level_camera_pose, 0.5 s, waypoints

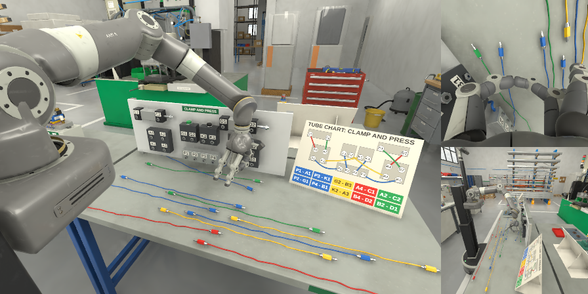R 74 500 771, -2 100 -3, -68 -3 -73, 0, tips 0 -12 158, 30 113 167, 0 8 160, -30 113 167. Base. Camera 1392, -1 45 89, 100 2 0
R518625443498600497432497427000t500500500i500500500m500500500r500500500 B500500500

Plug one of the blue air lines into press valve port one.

R518626449494600501425496434012t500491500i500508493m500510500r500509493
